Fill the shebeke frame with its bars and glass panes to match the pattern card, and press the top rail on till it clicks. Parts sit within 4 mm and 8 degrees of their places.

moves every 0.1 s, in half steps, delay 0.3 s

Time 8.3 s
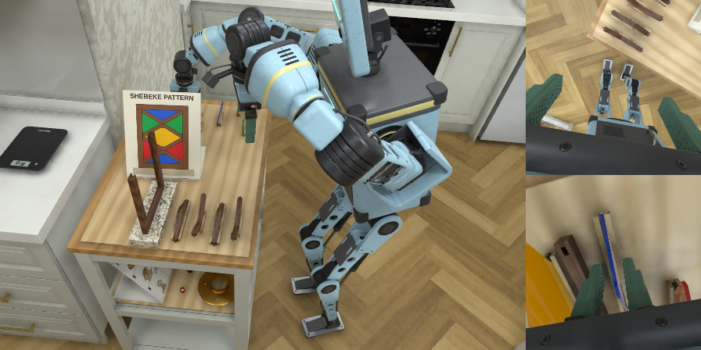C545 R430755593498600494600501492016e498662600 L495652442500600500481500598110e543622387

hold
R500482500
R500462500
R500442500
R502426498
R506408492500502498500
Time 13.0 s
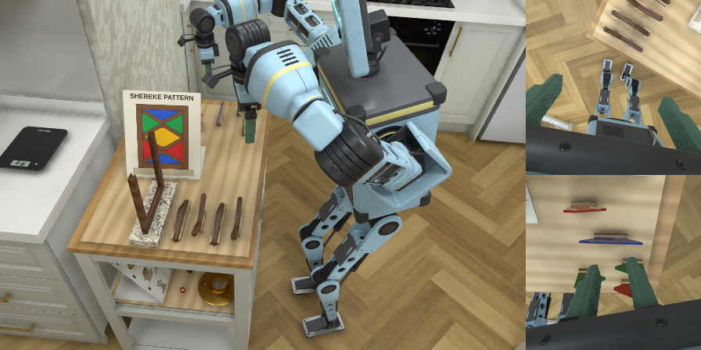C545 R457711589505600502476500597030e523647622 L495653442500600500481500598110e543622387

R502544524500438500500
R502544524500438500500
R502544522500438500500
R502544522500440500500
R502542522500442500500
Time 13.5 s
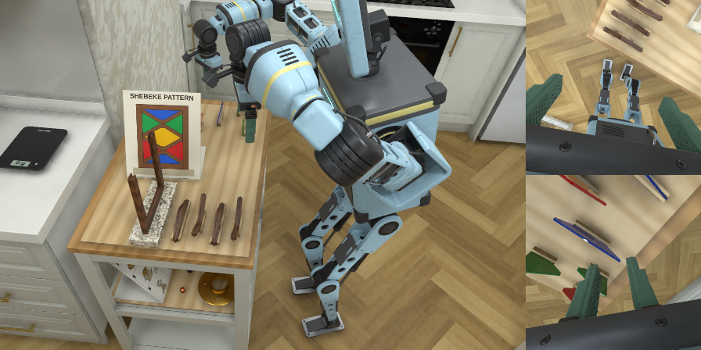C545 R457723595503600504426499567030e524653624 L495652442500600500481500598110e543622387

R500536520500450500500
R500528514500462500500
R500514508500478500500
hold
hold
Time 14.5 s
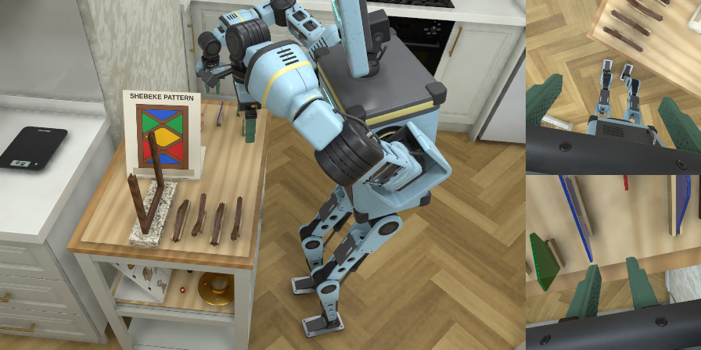C545 R457736602500600506400499508030e526658626 L495652442500600500481500598110e543622387

R423526459500498502500
R423528459
R433530463
R446534471
R468538486
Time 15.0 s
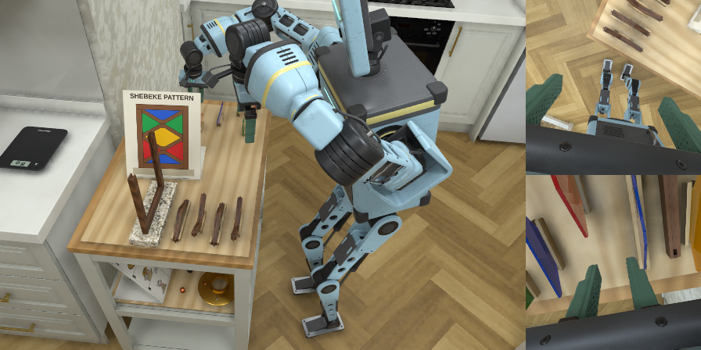C545 R441742593500600506400499508030e509658613 L495653442500600500481500598110e543621387

R488538496
R498534500
R500524500
R500512500
hold
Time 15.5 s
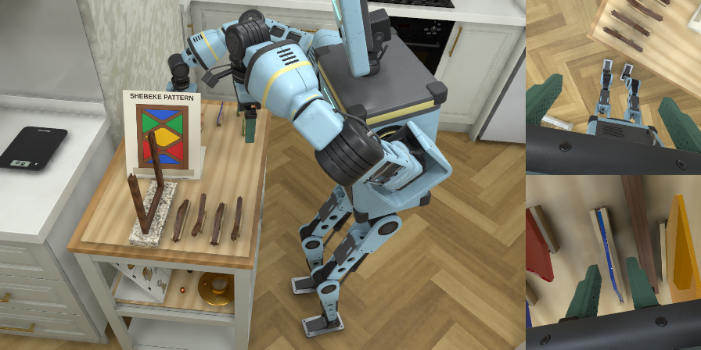C545 R429752587500600506400499508030e498665600 L495652442500600500481500598110e543621387

hold
R500500502500500500470
hold
hold
hold
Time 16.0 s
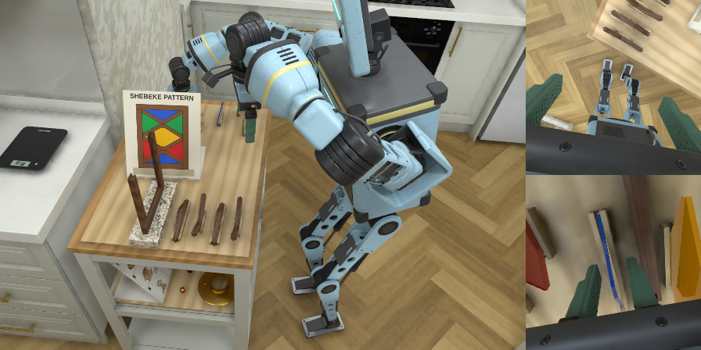C545 R429755587499600506400499508030e498667600 L495652442500600500481500598110e543621387

hold
hold
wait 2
R498490500
R500480500
R500470500
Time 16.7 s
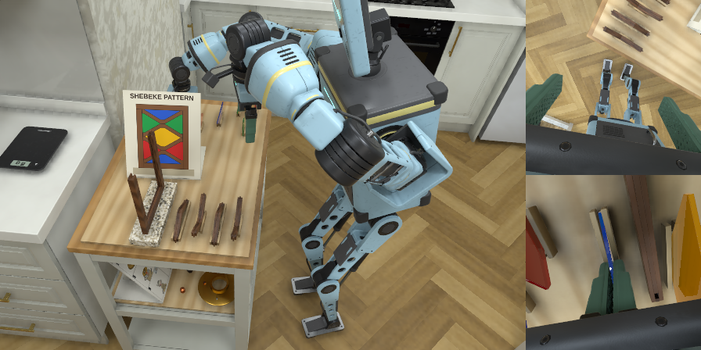C545 R430755587500600505400500508003e498667600 L495652442500600500481500598110e543621387

R500460500500500500500
R500442500
R500432500
R502440498
R502456500
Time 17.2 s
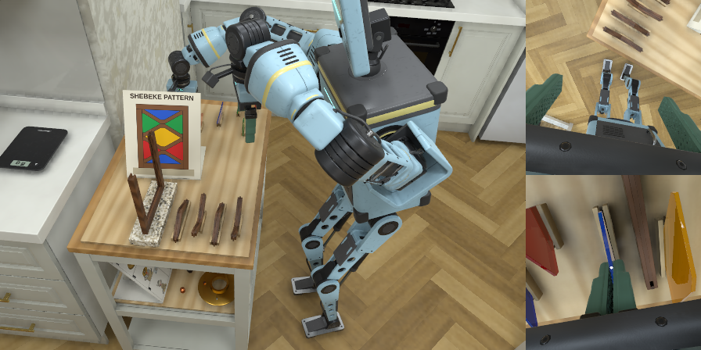C545 R430747587499600505400499508003e499663601 L495652442500600500481500598110e543621387

R500476500
hold
hold
hold
R510480500500502500500
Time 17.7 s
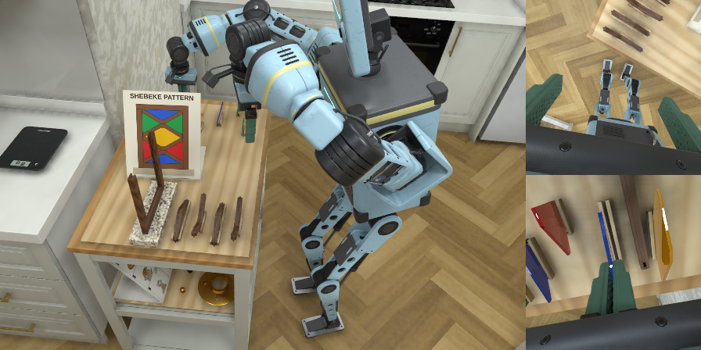C545 R430735587499600505400499508003e502657603 L495652442500600500481500598110e543621387

R520456502500506500500
R530430504500508500500
R540412503500510500500
R544400503500510500500
R546396505500512498500
R548392505500512498500
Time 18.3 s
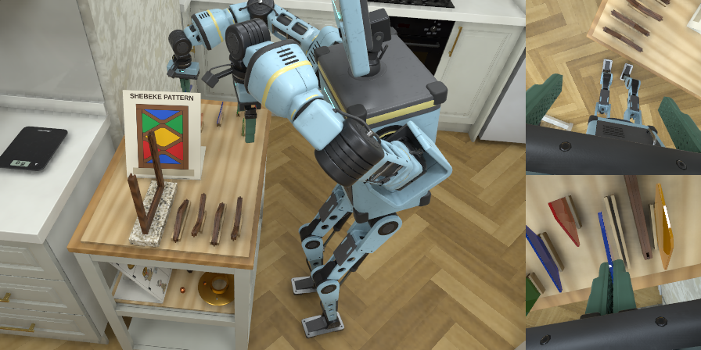C545 R434726587499600506401499511003e506652607 L495652442500600500481500598110e543621387

R548392503500512498500
R550392505500512498500
R552394505500512498500
R554404505500512498500e538484519
R556420505500510498500
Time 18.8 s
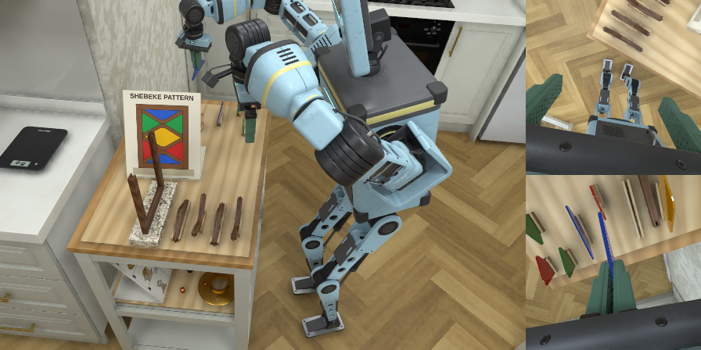C545 R445700589499600506402498521003e519641615 L495652442500600500481500598110e543622387

R550448505500508498500
R540474503500506500500
R522492502
hold
hold
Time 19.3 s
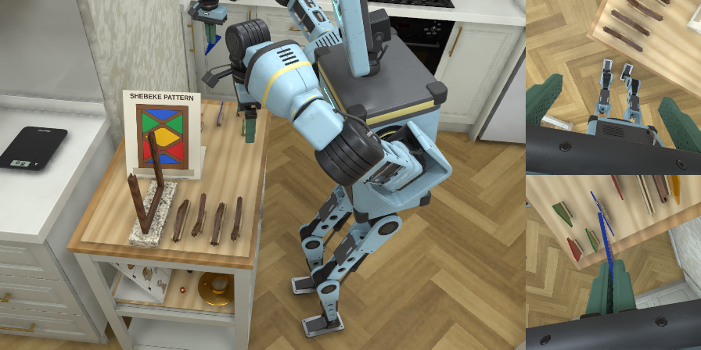C545 R461674590500600506405499532003e529637621 L495652442500600500481500598110e543622387

hold
hold
B501502501
B503506503
B505510506
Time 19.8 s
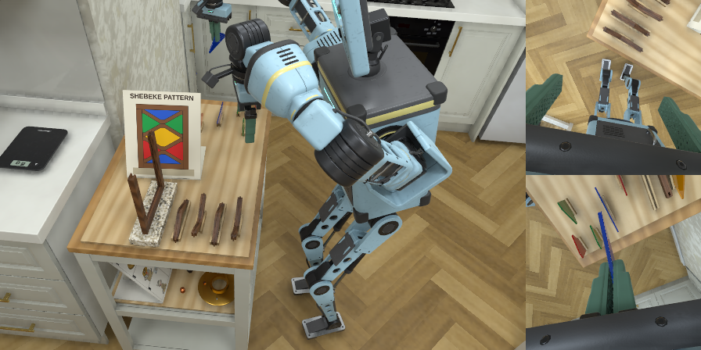C545 R464673590501600506406499533003e531637622 L495652442500600500481500598110e543622387

B506515508
B508519510
B510522511
B512525513
B513528515
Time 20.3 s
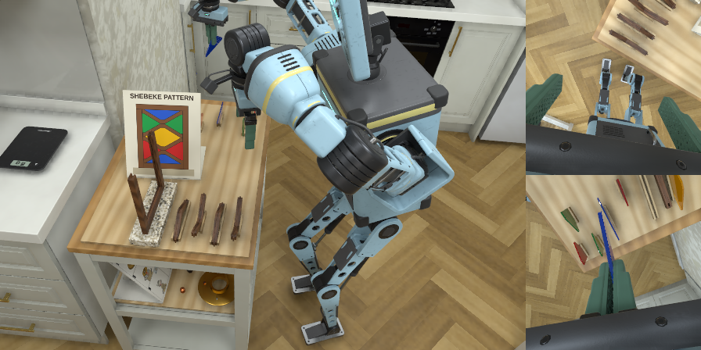C545 R461673584500600505405499532003e528637617 L495652437500600500480500598110e544622382

B514531517
B514533518
B515535518
B516536519
B517537520
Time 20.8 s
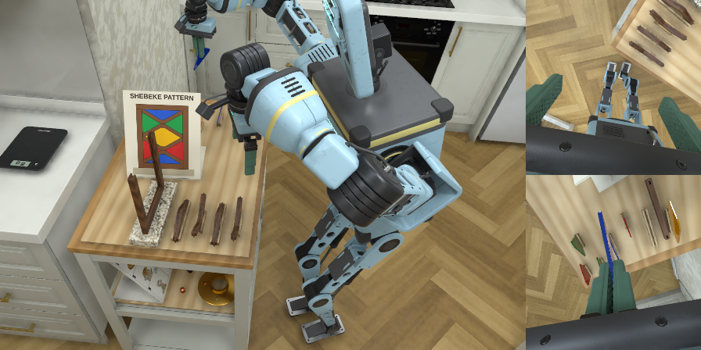C545 R452673559500600505403499526003e517637597 L495652413500600500474500597110e547622364

B517537520
B516537520
B516537520
B516536519
B515534518
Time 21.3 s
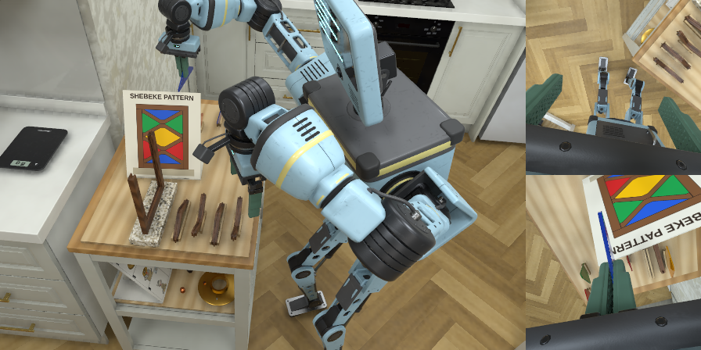C545 R444673530500600506402499519003e505637570 L496652388500600500467500595110e552622340

B514532517
B514530516
B512527514
B510523512
R501500502 B509520511
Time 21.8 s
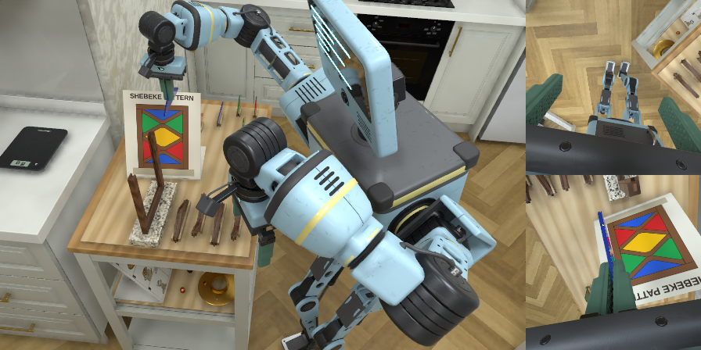C545 R437673496499600506401499511003e496637543 L500653358500600500460500592110e559622317

B508516509
B506512506
B504508504
B502504502
hold
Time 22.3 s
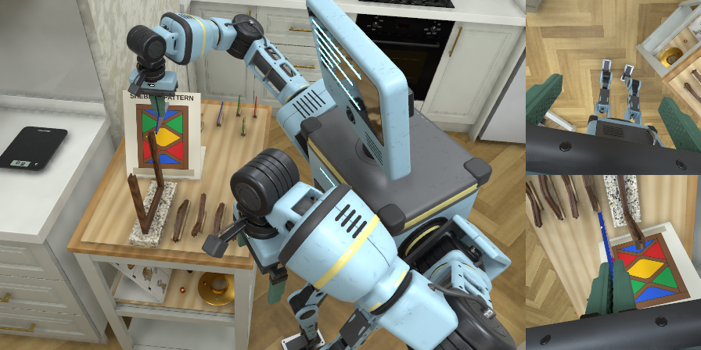C545 R435673477499600506400499507003e491637526 L504652342500600500456500590110e564622302

hold
hold
hold
hold
hold
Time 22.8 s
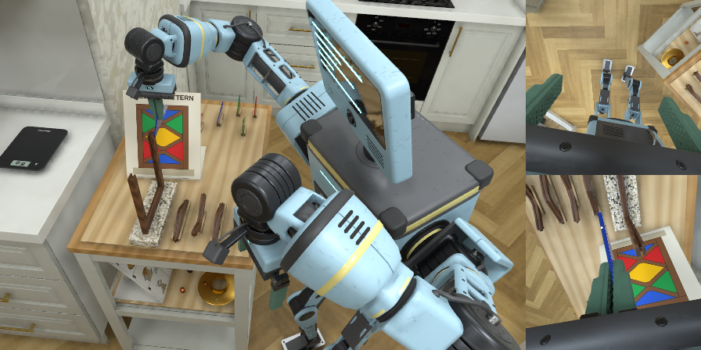C545 R434673475499600505400499507003e490637523 L504652341500600500456500590110e565622300

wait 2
E490503
E465510
E432520
E401529
E383534
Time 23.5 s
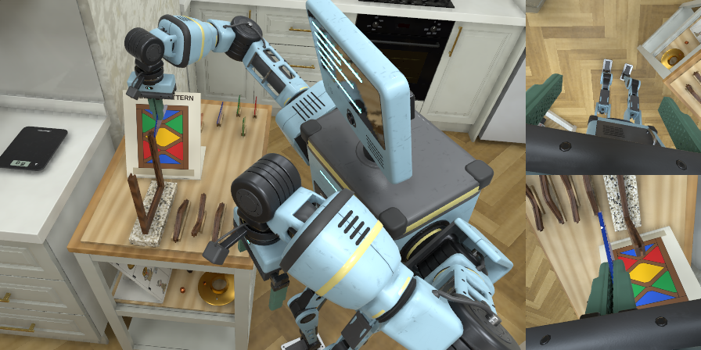C545 R434673475499600505400499507003e490637523 L504652340500600500456500590110e565622300

E382534
E399529
E430520
hold
hold
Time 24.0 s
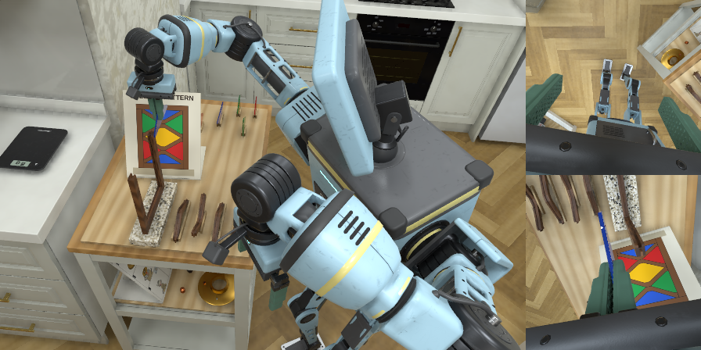C545 R434673475499600505400499507003e490637523 L504652340500600500456500590110e565622300

hold
hold
hold
hold
R498502496
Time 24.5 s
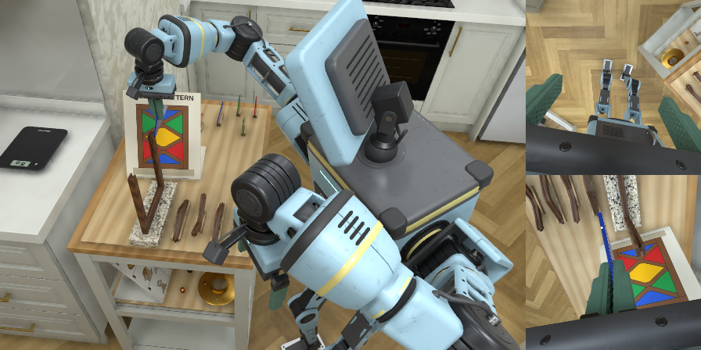C545 R434673475499600505400499507003e490637523 L504652340500600500456500590110e565622300

R487508482
R475516463
R460524444500502500500
R450534431500504500500
R454550436
R464566451
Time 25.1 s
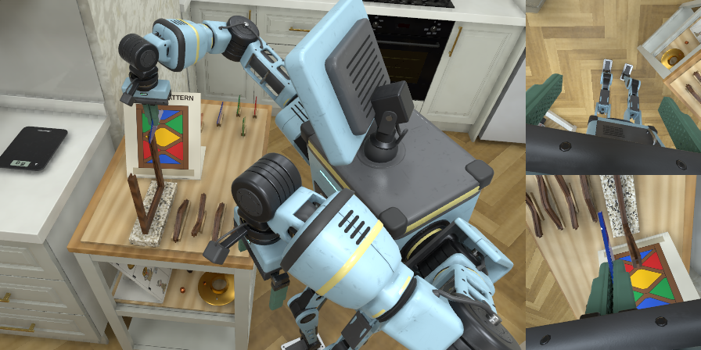C545 R430676469499600505400499507003e488636519 L504652340500600500456500590110e565622300

R481578476501500502500
R495586494
R500586500500500500500
R500586500
R500588500502500499500
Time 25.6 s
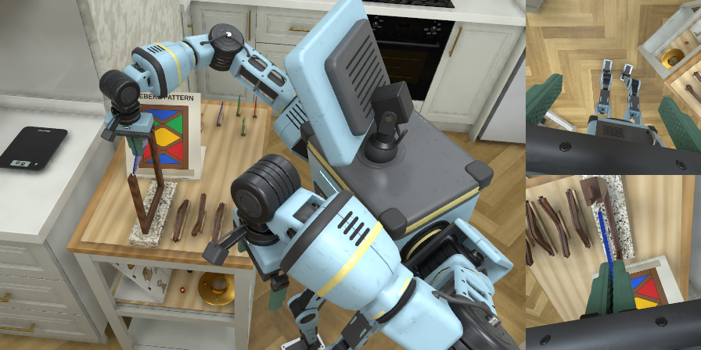C545 R421693456500600506400499508003e478636506 L504652340500600500456500590110e565622300

R500588500
R501588502501500502500
R501586502
R500584500502500499500e484534490
R500582500502500499500e482536487
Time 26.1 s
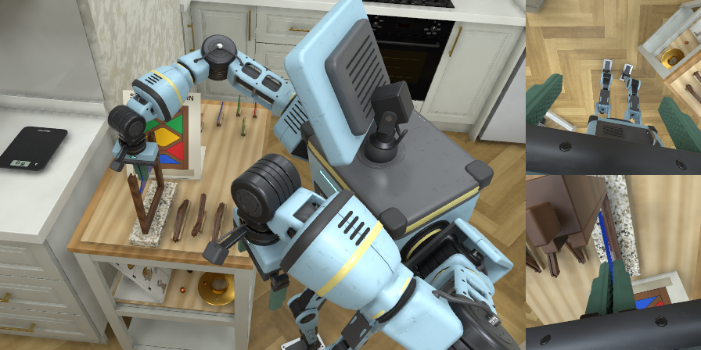C545 R421717456500600507400500508003e474643506 L504652340500600500456500590110e565622300

R498568501
R500548500
R500526500
R500508500
hold
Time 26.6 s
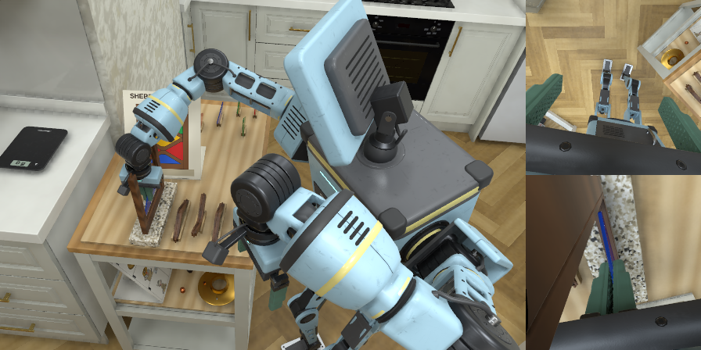C545 R421739456500600508400500508003e470652503 L504652340500600500456500590110e565622300

hold
R503502501
R503504501
R503504501503500501500
R502506499
R499506498500500500500
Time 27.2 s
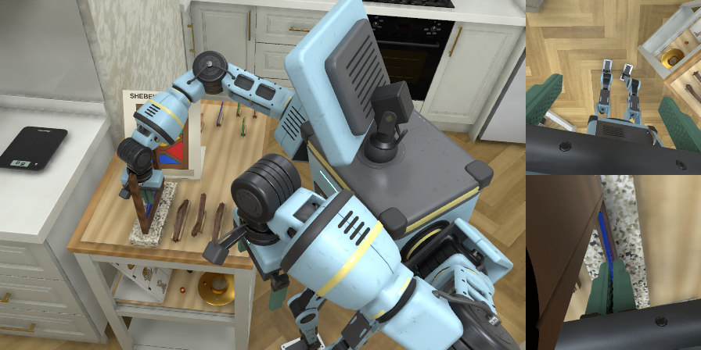C545 R421741456500600508400500508003e470653502 L504652340500600500456500590110e565622300

R500506500
hold
hold
hold
R500502500498500501500
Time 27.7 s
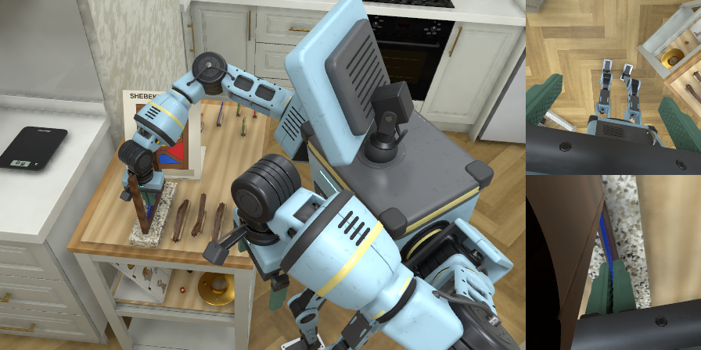C545 R421743456500600509400499508003e469654502 L504652340500600500456500590110e565622300

R500504500496500500500
R500504500496500500500
R500504500
R500504500498500501500
hold
hold
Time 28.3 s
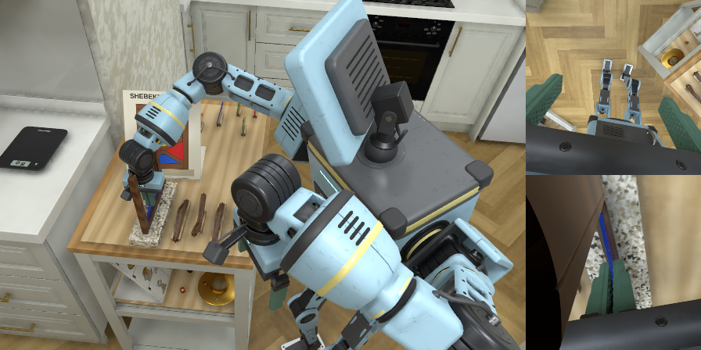C545 R421743456500600507400499509003e470654503 L504652340500600500456500590110e565622300

R500502500500500500517
hold
hold
hold
R500496500
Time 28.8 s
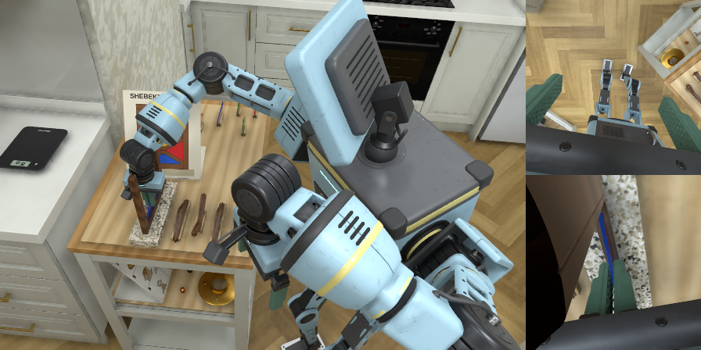C545 R422744456499600505400499509011e470655503 L504652340500600500456500590110e565622300

R500478500
R500456500
R499430498
R499410498
R500402500
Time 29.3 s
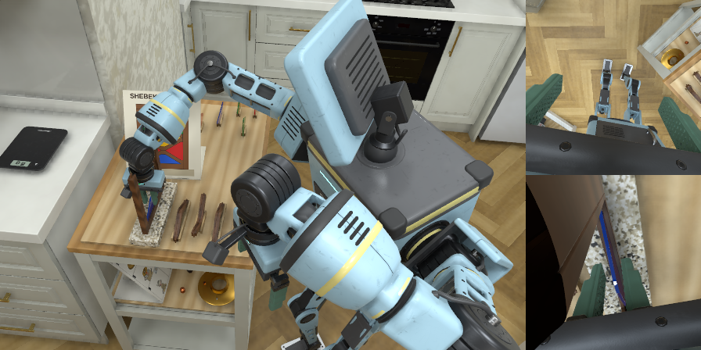C545 R421740456499600506400499509020e470654504 L504652340500600500456500590110e565622300

R502400499
R500400500
R499400498
R499400498
R502400499502500499514e511472495
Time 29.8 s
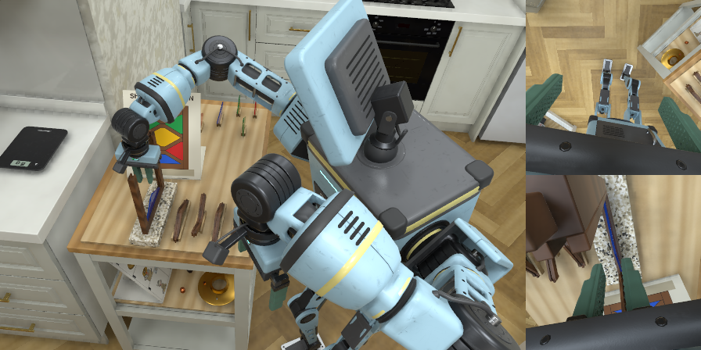C545 R422718456499600505400499509020e475645507 L504652340500600500456500590110e565622300

R512404501
R529414503
R567448509502500499500
R599492515506500499500
R605532517506500499500
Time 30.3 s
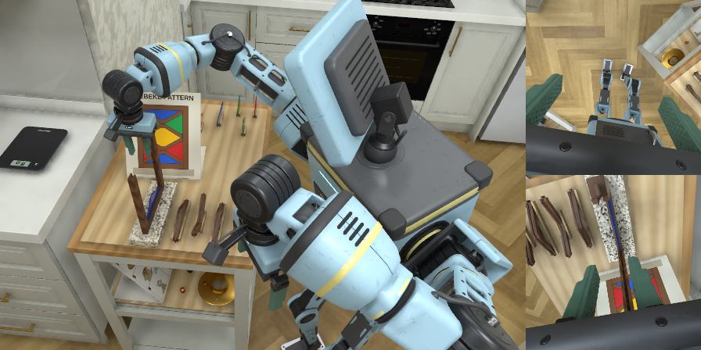C545 R423690456499600506400499508034e479636507 L504653340500600500456500590110e565622300

R598560516505500497500
R587582512505500497500
R576592509506500499500
R570598510505502497500e501544524
R565598510504502498500e499544521
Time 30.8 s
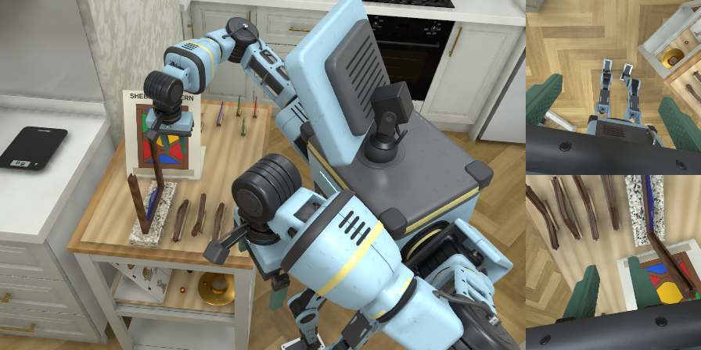C545 R449692460499599511400499508034e487637520 L504652340500600500456500590110e565622300

R561592510504500498500e497536513
R554582509504500498500e496532509
R541564506504500498500
R527542504
R514520502
